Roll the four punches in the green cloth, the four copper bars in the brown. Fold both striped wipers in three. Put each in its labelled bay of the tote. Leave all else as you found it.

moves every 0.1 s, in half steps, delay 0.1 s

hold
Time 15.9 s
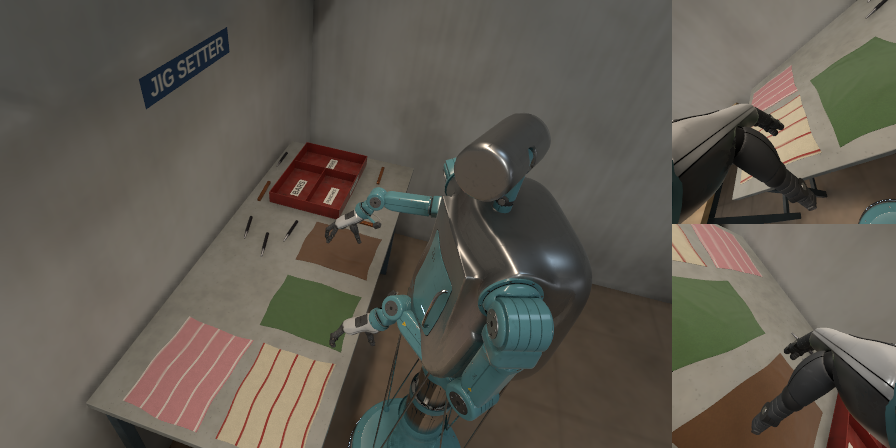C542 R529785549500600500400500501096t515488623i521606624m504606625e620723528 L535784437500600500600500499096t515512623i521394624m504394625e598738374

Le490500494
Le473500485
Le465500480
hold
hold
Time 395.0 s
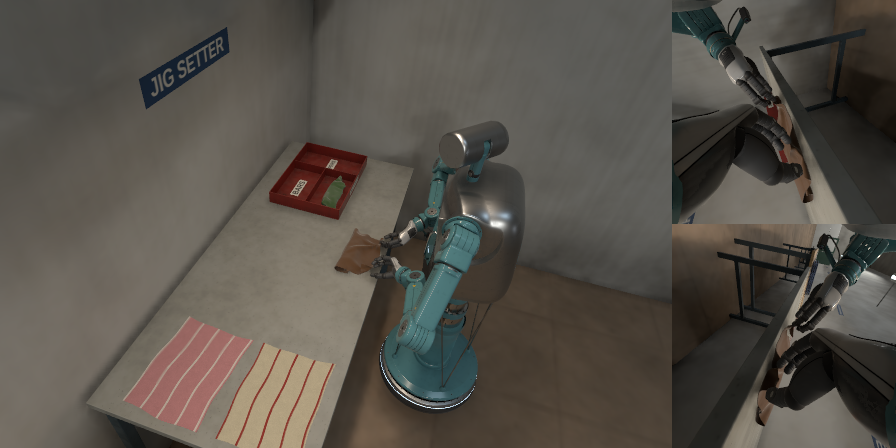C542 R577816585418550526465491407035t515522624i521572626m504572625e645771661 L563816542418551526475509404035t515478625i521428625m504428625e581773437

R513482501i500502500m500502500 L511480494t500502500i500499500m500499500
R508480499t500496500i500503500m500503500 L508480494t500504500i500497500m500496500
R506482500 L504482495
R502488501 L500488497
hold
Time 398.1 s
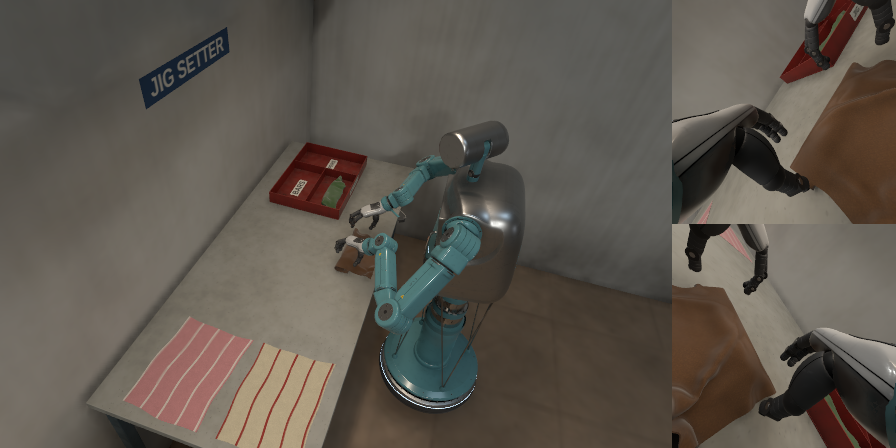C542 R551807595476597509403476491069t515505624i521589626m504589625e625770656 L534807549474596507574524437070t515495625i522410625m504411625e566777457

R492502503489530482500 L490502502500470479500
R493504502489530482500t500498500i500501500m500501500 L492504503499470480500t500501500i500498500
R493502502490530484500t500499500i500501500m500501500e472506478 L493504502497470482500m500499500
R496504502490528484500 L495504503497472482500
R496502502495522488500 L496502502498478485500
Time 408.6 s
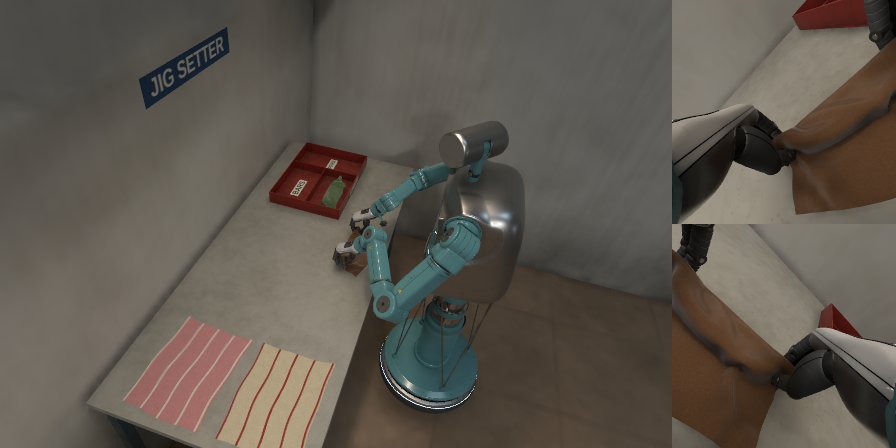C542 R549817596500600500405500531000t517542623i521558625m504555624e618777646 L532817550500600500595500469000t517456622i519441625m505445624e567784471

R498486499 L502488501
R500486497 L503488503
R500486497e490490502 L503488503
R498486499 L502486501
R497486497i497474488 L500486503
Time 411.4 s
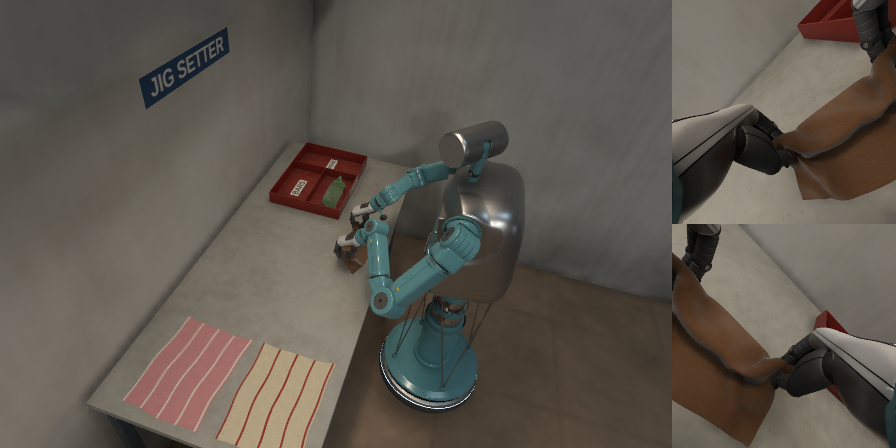C542 R548808595500600500405500530000t518543623i522558626m504552624e614774646 L533808551500600501595500470000t517456622i519441625m505445624e565783473

R495474503 L496474502
R493474502 L493474502e486488504
R492476503 L493476502e483488504
R489478504 L490478502
R488478505 L489478504
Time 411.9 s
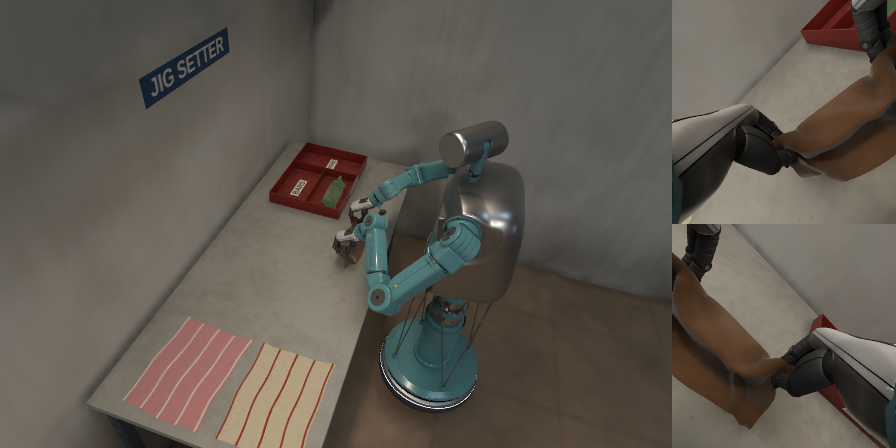C542 R546803595500600500405500530000t518543623i522558626m504552624e611772646 L531803552500600501595500470000t517456622i519441625m505445624e562780475

R486476504 L487476502500500503500
R487478502500500503500 L487478502
R486480504 L486480504502500504500
R483482507500500503500 L485482505
R483482507500500503500 L483482504
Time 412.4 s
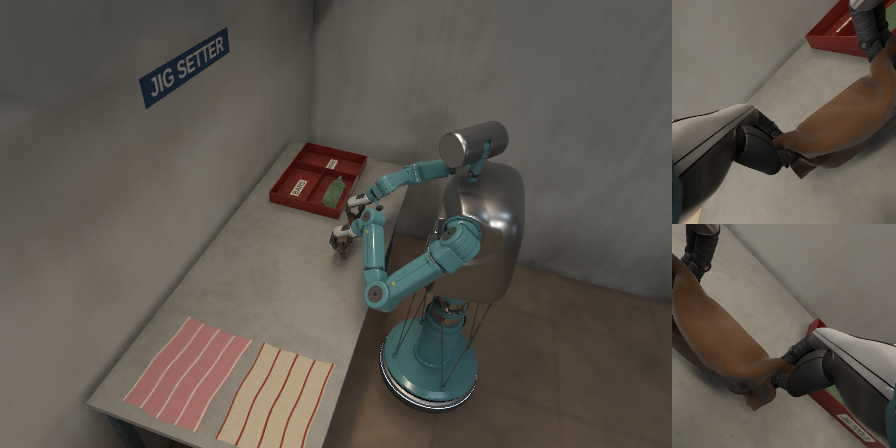C542 R542798596499600501405499530000t518543623i522558626m504552624e609771646 L528798553498600501595502470000t517456622i519441625m505445624e559778477

R483482507500500503500 L482482506502500501500
R482484506502500504500 L482484506502500504500
R482486506 L482486506
R485488505500500503500 L483486504502500504500
R488488505500500503500 L486488504
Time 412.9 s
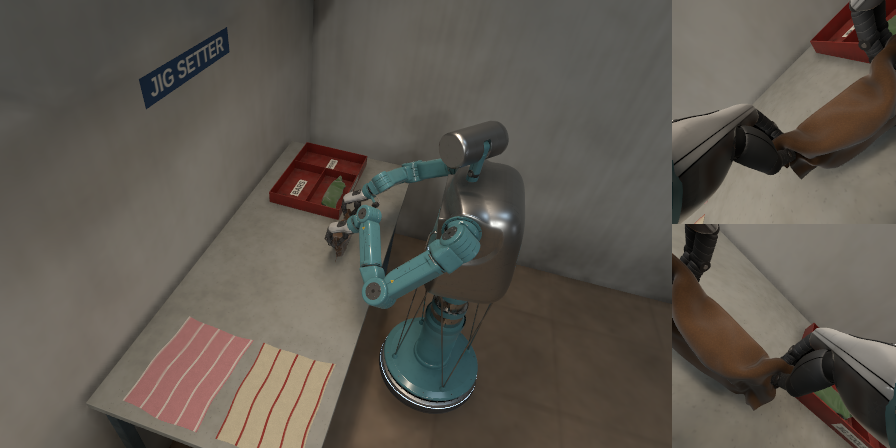C542 R537795598497600501405496530000t518543623i522558626m504552624e606769645 L523795554496600502595504470000t517456622i519441625m505445624e557777479

R492490503 L492492503
hold
hold
hold
hold
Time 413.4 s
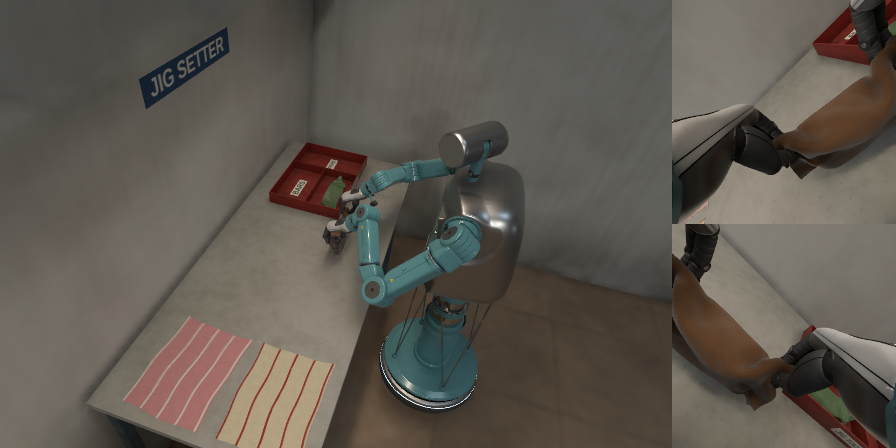C542 R535794599496600502405495530000t518543623i522558626m504552624e606768645 L521794555495600502595505470000t517456622i519441625m505445624e557776479

hold
hold
hold
R496494502500500503500 L496494499
R489490504 L490488502500500503500
R479482506502500504500e490486502 L479482506500500506500
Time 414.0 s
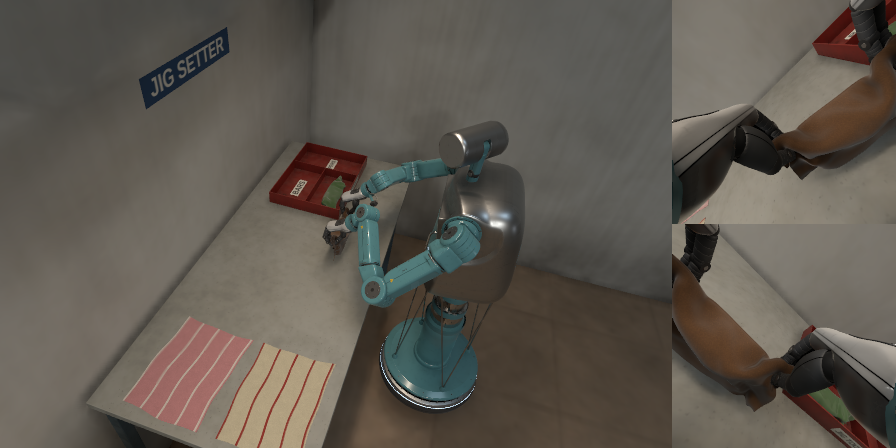C542 R535794599495600502405495530000t518543623i522558626m504552624e606768645 L521794555495600502595505470000t517456622i519441625m505445624e556776479

R471476509500500506500e486482501 L470476511502500507500
R467476511500500506500e486484501 L464474511
R465476512502500507500e486486498 L464476511502500504500
R464476511502500507500e486486498 L464476511502502507500
R463476513502500507500 L467476511502502507500
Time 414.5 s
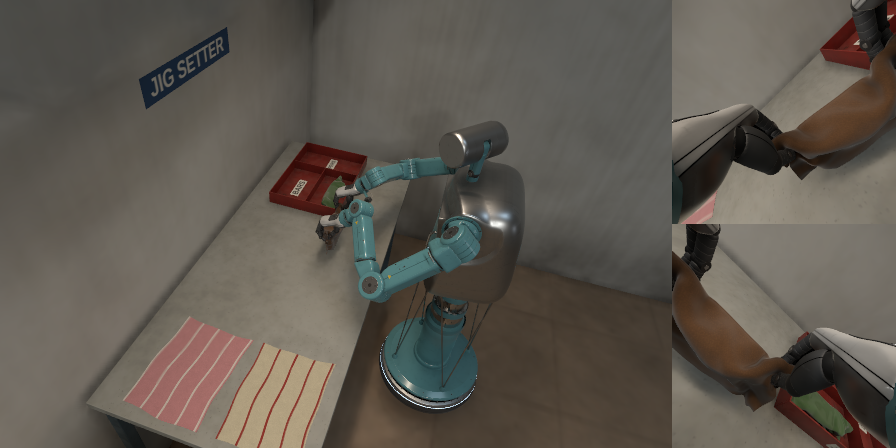C542 R527789601491600503405491530000t518543623i522558626m504552624e602765645 L513789557491600503595509470000t517456622i519441625m505445624e553773482

R464478511502500507500 L464478511502500507500
R463478513502500507500 L463480513502500507500
R463482513500500506500 L461480511502500507500
R464484514500500506500 L464482511503500505500
R463482513502500507500 L463482513503500505500
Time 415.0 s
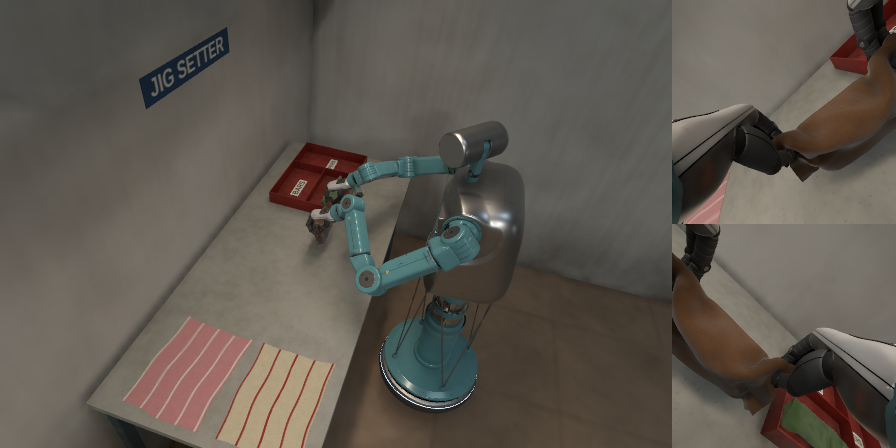C542 R517785604486599504406486530000t518543623i522558626m504552624e599761644 L503785560486599504594514470000t517456622i519441625m505445624e550769485

R463482513502500507500 L463484513502500507500
R463484513502500507500 L461484511502500507500
R463486513502500507500 L461486511503500505500i501525489e489482509
R463486513502500507500 L463486513503500505500e489482509
R461486514502500507500 L463486513502500507500
